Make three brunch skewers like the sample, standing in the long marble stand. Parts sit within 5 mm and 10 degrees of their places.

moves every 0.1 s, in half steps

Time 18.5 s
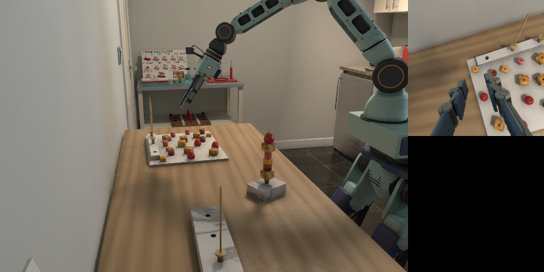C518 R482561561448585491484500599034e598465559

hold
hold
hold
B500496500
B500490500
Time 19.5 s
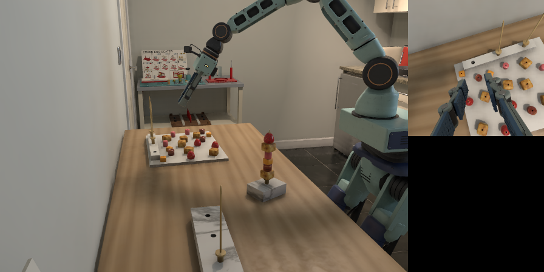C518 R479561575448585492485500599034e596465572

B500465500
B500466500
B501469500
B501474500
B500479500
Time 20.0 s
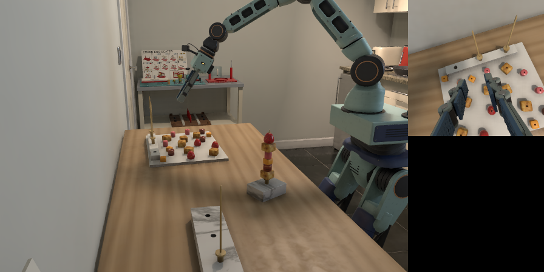C518 R476561592448585492485500599034e593465589

B500485500
B500492500
hold
hold
hold
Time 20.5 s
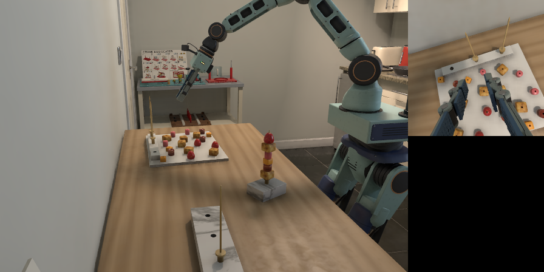C518 R476561595448585492485500599034e592465594

hold
R490508498
R480516497
R460534495
R444546491
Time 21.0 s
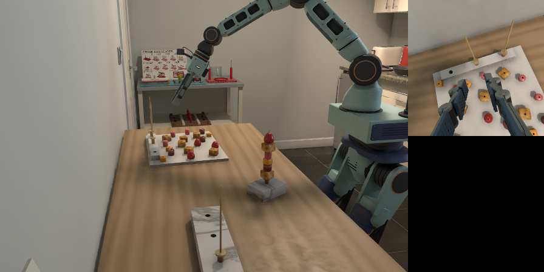C518 R470566594448585492484500599034e587469594

R436552490
R438550490
R454536493
R472522497
R488508498
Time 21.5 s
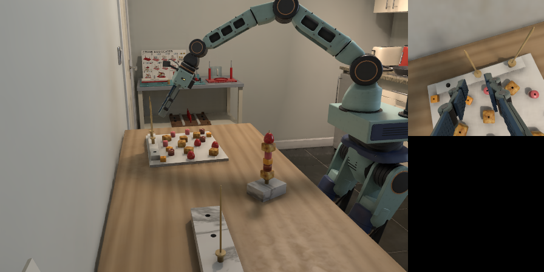C518 R457576592448585492484500599034e575482592

R498502500500502502500
hold
hold
R488508498
R476520497
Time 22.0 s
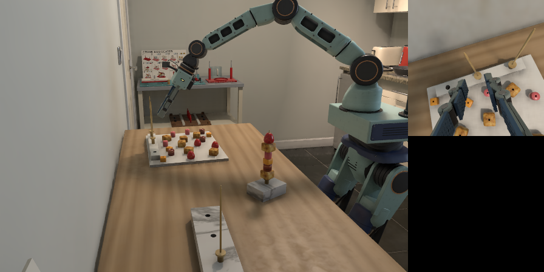C518 R456577592447585492485500599034e574483592

R462538493
R452548491
R458542493
R472528497
R488510500
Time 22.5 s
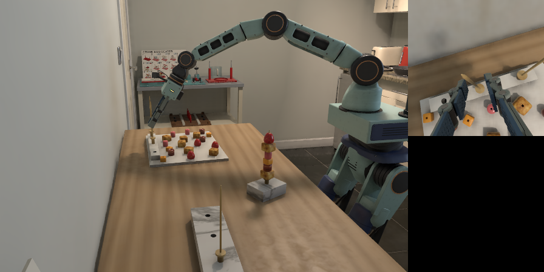C518 R446587590448585492485500599034e565496590

hold
R500500500
R500500500500500502466
hold
hold
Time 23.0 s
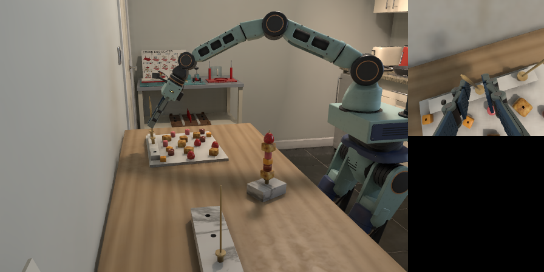C518 R446587590447584492485500599019e565497590

hold
hold
hold
hold
hold
R500488500
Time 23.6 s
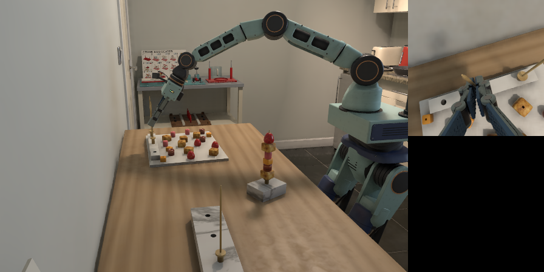C518 R446587590447584492485500599003e565497590

R500472498
R502448494
R508436482
R521450443500500498500
R534476407
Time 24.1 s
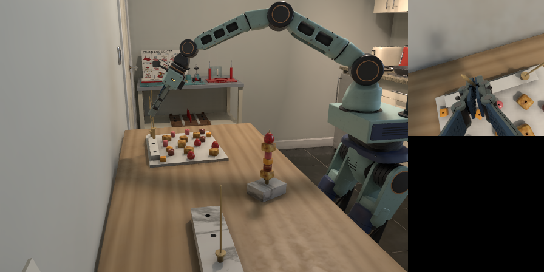C518 R449575582447585492485500599003e569488587

R539496387
R543500383
R543502383
R543502383
R541502385
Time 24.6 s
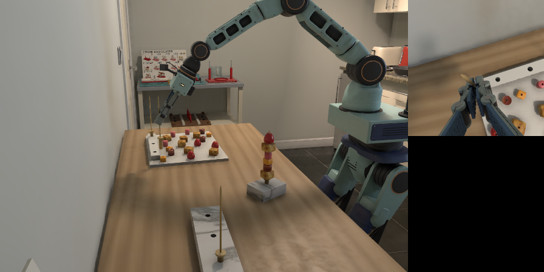C518 R460575550447585492485500599003e575477569

R543502383
R541502387
R541502385
R541502385
R543502383
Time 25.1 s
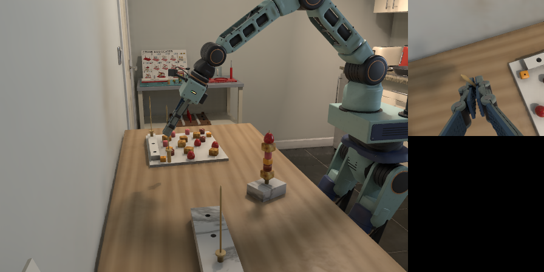C518 R472575518447585492485500599003e581473549

R543504385
R541504387
R541502383
R541502385
R541502383
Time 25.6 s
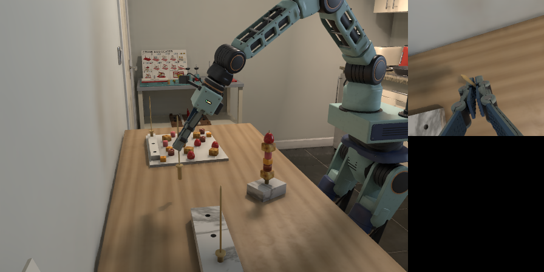C518 R483576486448585492485500599003e589475529

R541502387
R541502385
R541502383
R541502383
R541502385
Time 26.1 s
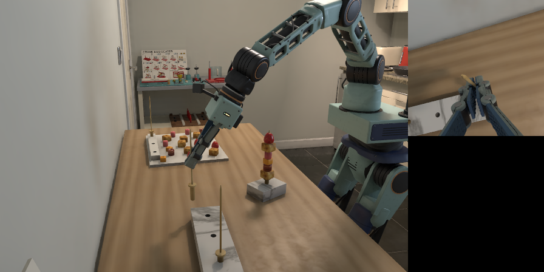C518 R495576455448585492485500599003e596484512

R541502381
R539502387
R535502399
R530502413
R518502440
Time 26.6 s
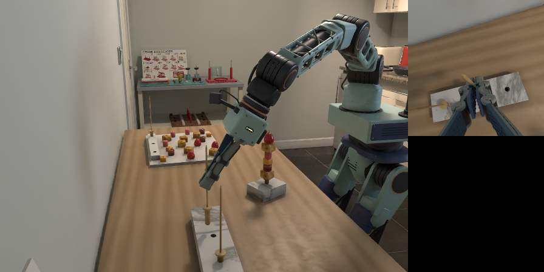C518 R505577428448585492485500599003e598501499

R511502464
R506500484
hold
hold
hold
hold
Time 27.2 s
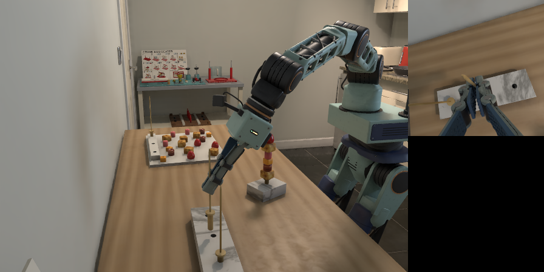C518 R506577424447585492485500599003e598506497

R502504500
R504508502
R504510502
R504508502
R506510502502500500500
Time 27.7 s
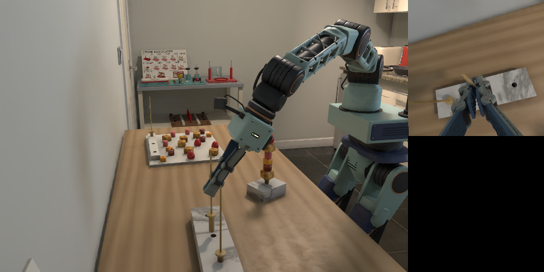C518 R507579425447585492485500599003e599505497

R506510502
R504512500
R500512500
R500512500
R500510500
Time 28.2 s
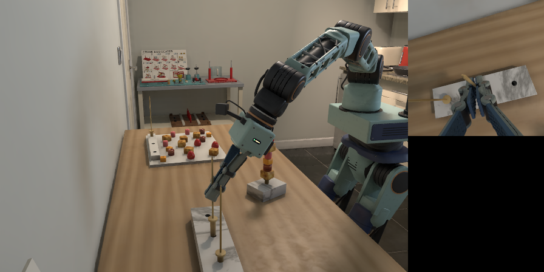C518 R507582425447585492485500599003e599506497

R500512500
R500516500
R498494500
R500486500
hold
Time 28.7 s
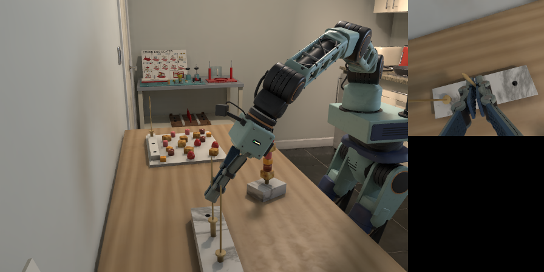C518 R507582425447585492485500599003e599506497

hold
hold
hold
R500498500
R500492500
R500490500
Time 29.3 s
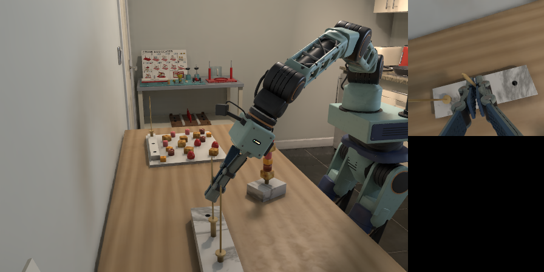C518 R507582425447585492485500599003e599506497

R498492500
R498498498
R498504498
R500510500
R500512502
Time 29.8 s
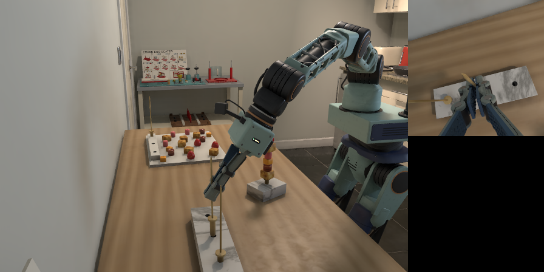C518 R507582425447585492485500599003e599507497

R500512500
R500512500
R500512500
R500512500
R500512500
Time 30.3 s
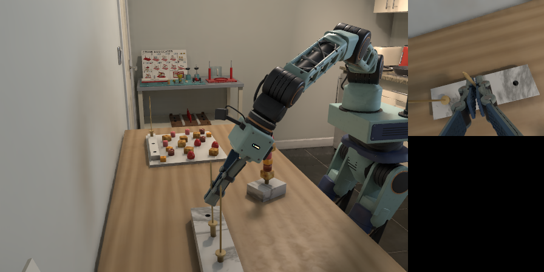C518 R507585425447585492485500599003e599508496

R500512500
R500510500
R500512500
R500512500
R500512500
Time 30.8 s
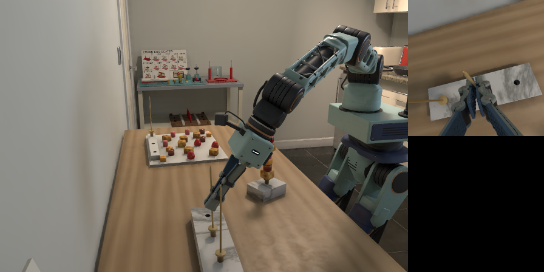C518 R507588425447585492485500599003e599509496

R500514500
R500500500
hold
hold
hold
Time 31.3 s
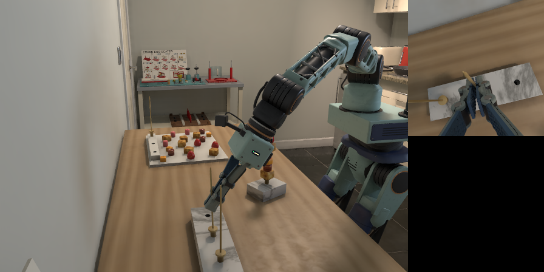C518 R507588425447585492485500599003e599509496

hold
hold
R500500500500500500524
hold
hold
hold
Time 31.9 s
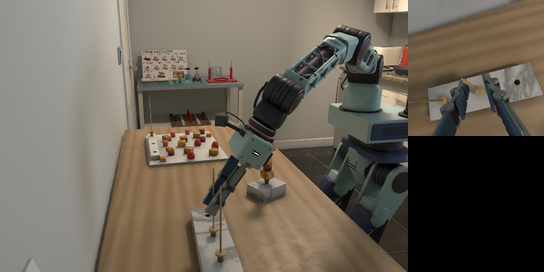C518 R507588425447585492485500599030e599509496

hold
hold
R512496502
R526492503500500500504
R552480509
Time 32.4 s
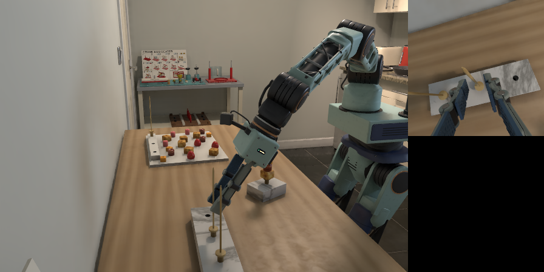C518 R511587425447585492485500599034e601505496

R565474520
R547474555500502500500
R510482592500504498500
R479490611500506498500
R463494615502506498500
